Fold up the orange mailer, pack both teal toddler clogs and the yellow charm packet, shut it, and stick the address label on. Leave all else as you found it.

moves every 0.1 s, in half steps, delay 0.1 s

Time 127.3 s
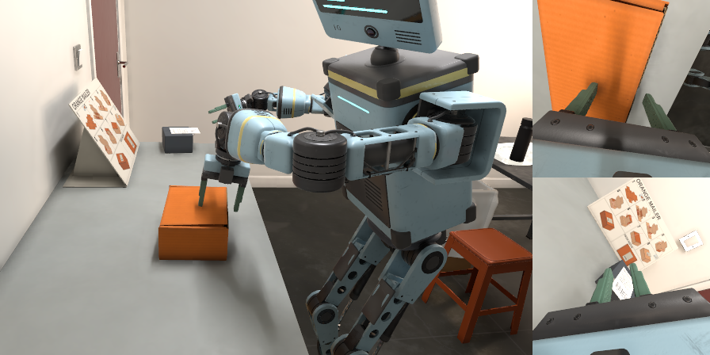C523 R456609655416526452461410520030e575593664 L481626492486599499599514510080e530565429

R490506596524482511500e441472513 L499502499
R487520580525482512500e434462514 L499474499
R483532559525484512500e433466510 L500450500
R490524534517492506500e459468508 L500462500
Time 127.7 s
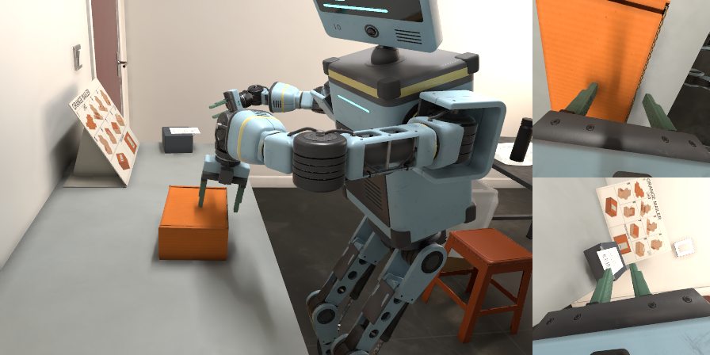C523 R453612674421528445468405498030e561586667 L481623492486599499599514510080e530563428

R497506511e487468509
Re500470508
R500502500e498472507
Re497472506
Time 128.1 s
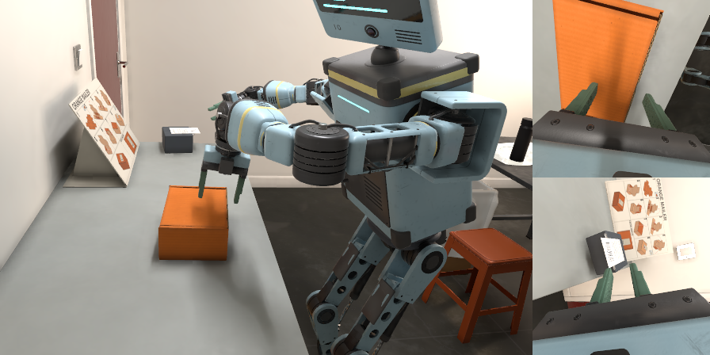C523 R452614676422529445470405492030e559580669 L481620492486599499599514510080e530562429

Re494472505
Re491476505
Re493476504
Re494476503
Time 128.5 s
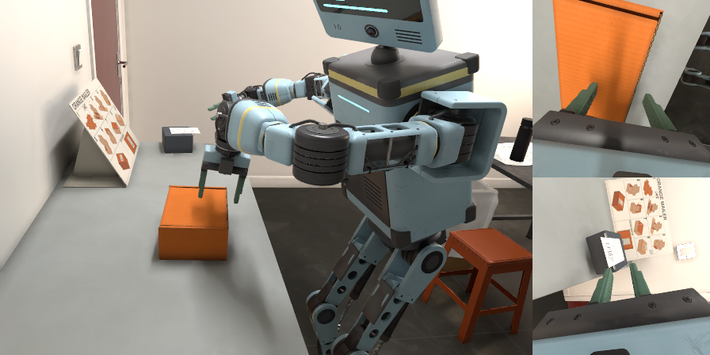C523 R452614677422529445470405492030e558574670 L481620492486599499599514510080e530562429

R500500500e490478504
Re493476501
R500500500e493478501
Re491478502
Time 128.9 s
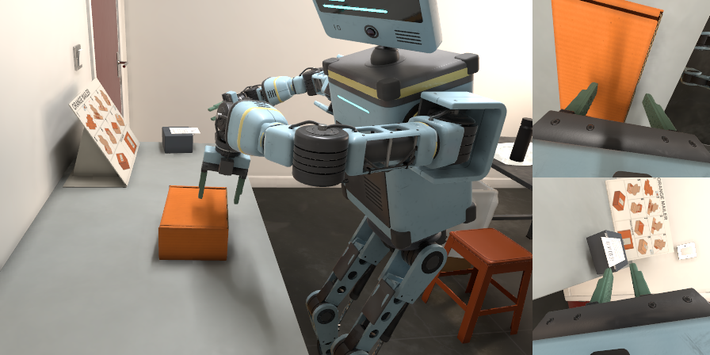C523 R452614677422529445470405493030e556569670 L481620492486599499599514510080e530561429

Re490482501
Re489484502
Re489482500 Le500496500
hold
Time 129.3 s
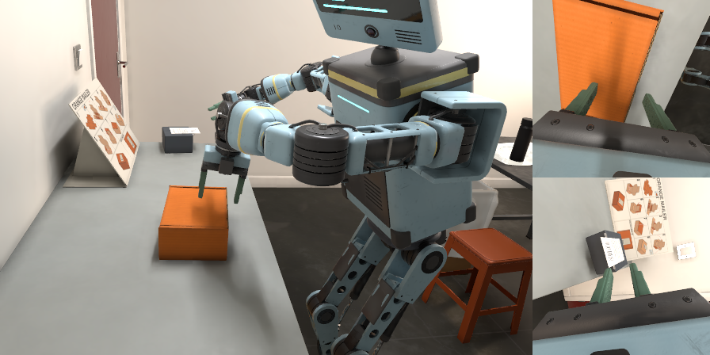C523 R452614677422529445470405493030e554565670 L481619492486599499599514510080e530561429

Re492488500 Le500502497
hold
Re489486497
R499500501501500501500
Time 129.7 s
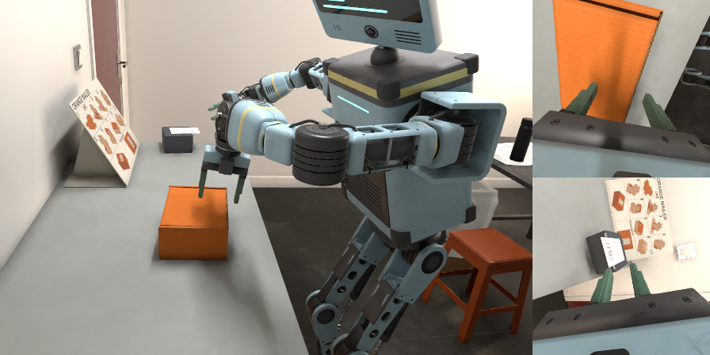C523 R452614676422529444469405493030e552562670 L481620492486599499599514510080e530561429

Re490486498 Le500498500
hold
R501500499e492490497
Re489484497
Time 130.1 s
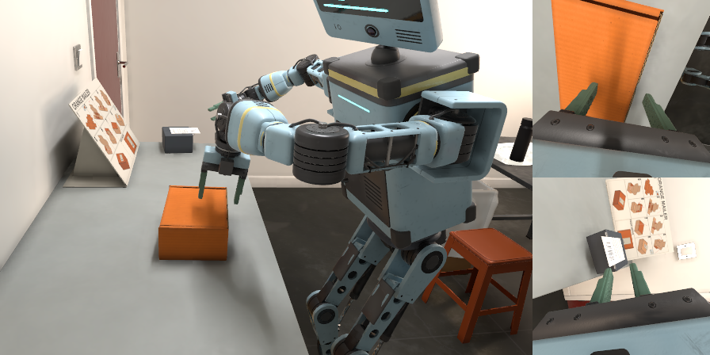C523 R452614677422529445470405492030e550560669 L481620492486599499599514510080e530561429

hold
hold
R496508498501498501500e485500495 L494498497500500500473
R484542488511492506500e459518488 L471490483500500494500
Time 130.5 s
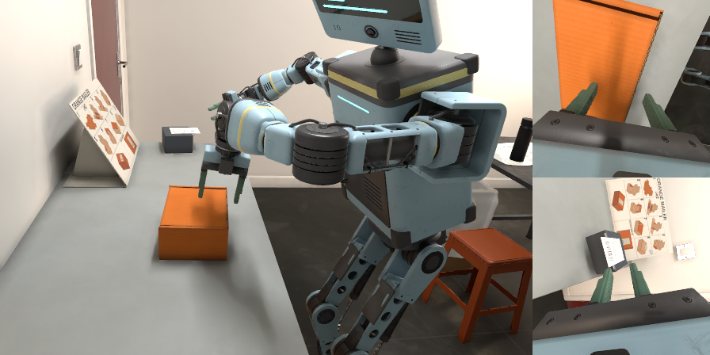C523 R452614677422529444470405492030e548558669 L481620492486599499599514510080e530561428

R474570481518486508500 L446480468500500489460
R481550488514490506500 L435476465502500487466
R494518497 L438480465502500487460
L439474463500500489468
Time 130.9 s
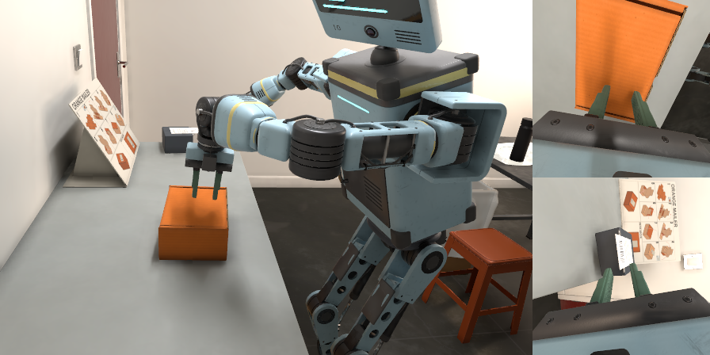C523 R448625674425531442475405481030e540564667 L469616485494600500599506510025e528560434

L446478465500500489500
L468490480
L489498494
hold
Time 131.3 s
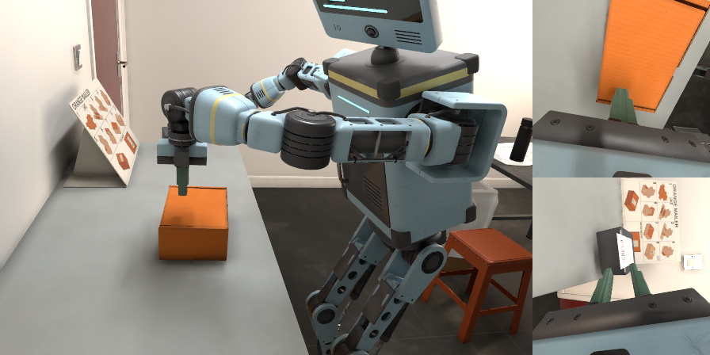C523 R448625674425531442475405481030e540564667 L459612480500600500600500510000e525559440

hold
hold
hold
hold
R500502500
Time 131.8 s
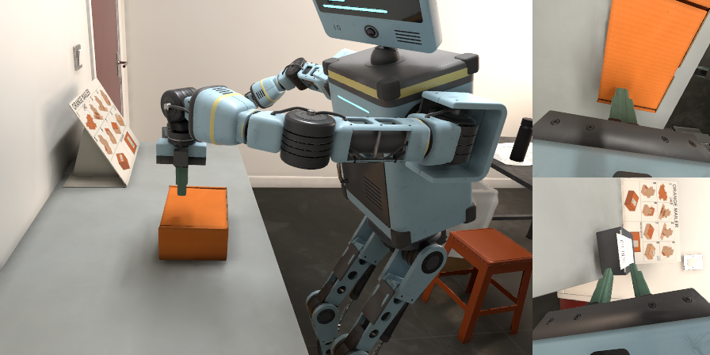C523 R448625674425531442475405481030e540564667 L459612480500600500600500510000e525559440

hold
hold
R496500498
R479506486500502500500
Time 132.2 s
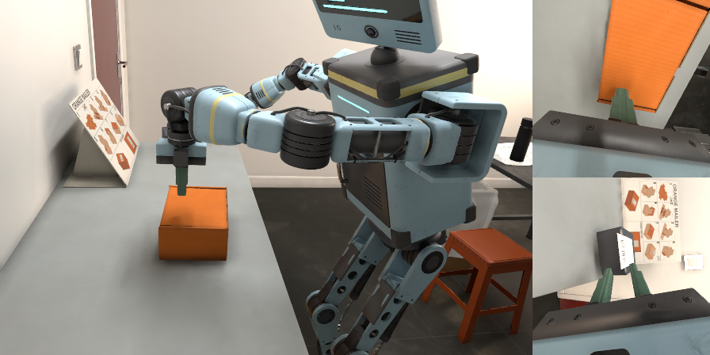C523 R448625674425531442475405481030e540565666 L459612480500600500600500510000e525559440

R461514476
R459516470499502501500
R464514473
R475510482
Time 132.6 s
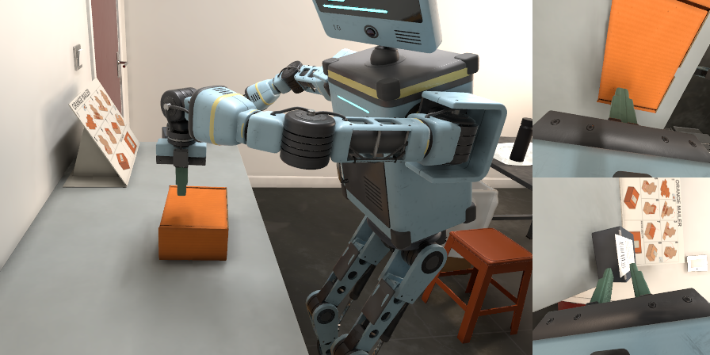C523 R440628668424530443476405482030e536568664 L459612480500600500600500510000e525559440

R485506489500500500470
R492498494
R497494497
hold
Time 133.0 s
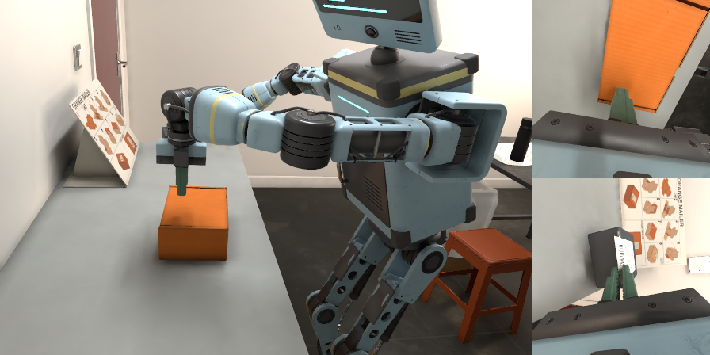C523 R437627666423529443477404483001e535569664 L459612480500600500600500510000e525559440

R503504503
R504492502
R504470502
R513432505495500507500
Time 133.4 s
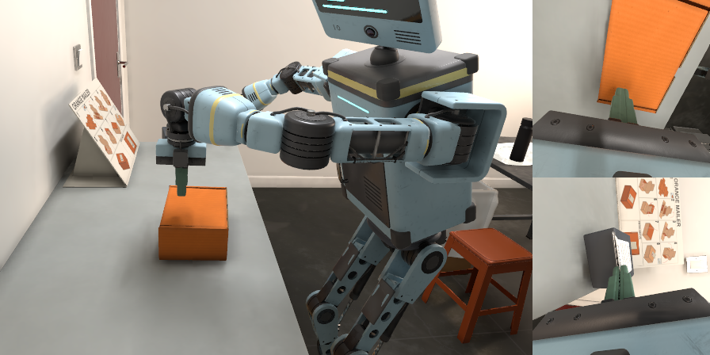C523 R437624666424530443476405482000e536567665 L459612480500600500600500510000e525559440

R521406502489500515500
R524420467489500515500
R524450429493502510500e563464518
R525476406496504504500e559472514
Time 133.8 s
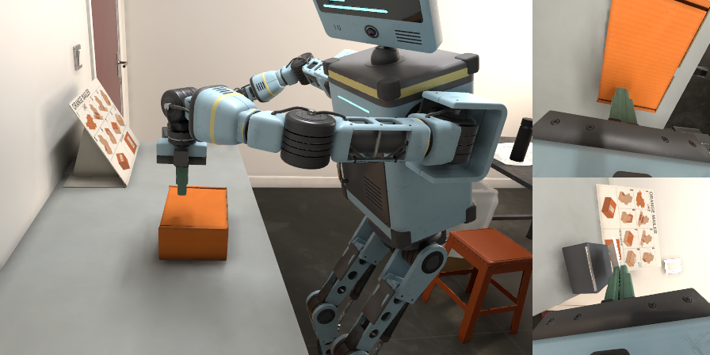C523 R442608659421519442485402489000e548557669 L459612480500600500600500510000e525559440

R526492398497504503500
R523500395499502501500
R521498396500502503500
R523500395499502501500
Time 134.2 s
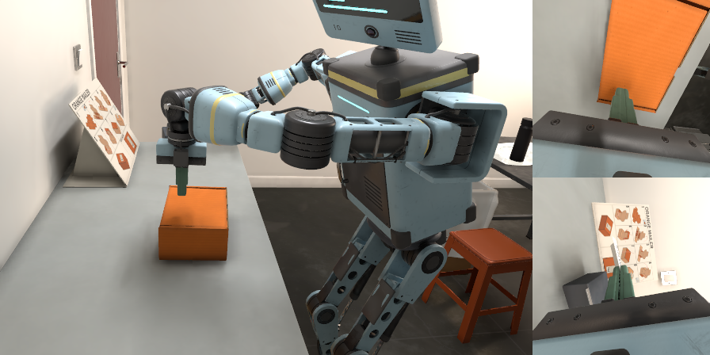C523 R448606636418516445487401490000e557554670 L459612480500600500600500510000e525559440

R523500398499502501500
R521498399499502501500
R519498406499502501500
R518500413500502503500e501534501
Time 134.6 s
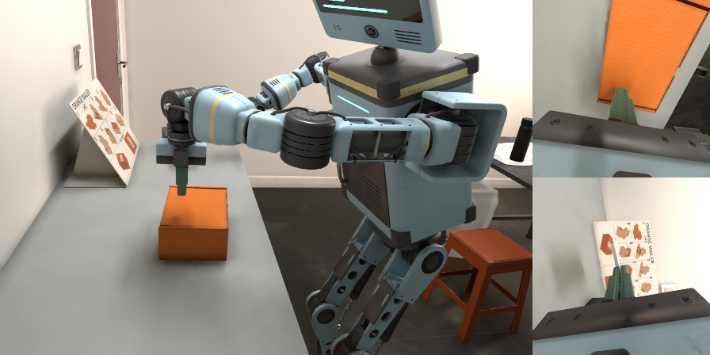C523 R452606614417515446487401492000e559559671 L459612480500600500600500510000e525559440

R516500420500502503500e490532498
R516498423500502503500e475512496
R518500416499502501500e454494491
R518500407499504501500
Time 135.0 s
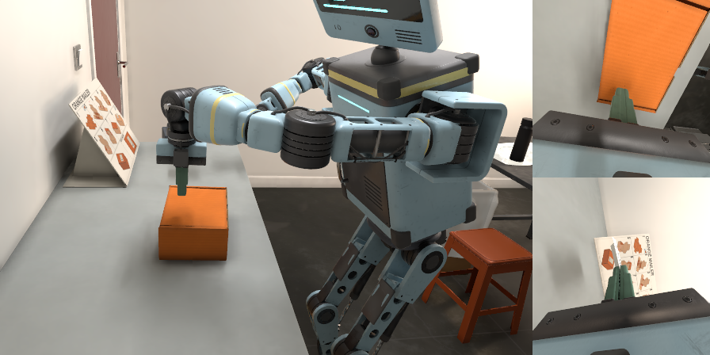C523 R456605596416513447489401493000e553562670 L459611480500600500600500510000e525558441

R520502400
R521500399501504501500
R523498398500504503500
R521500396500504503500
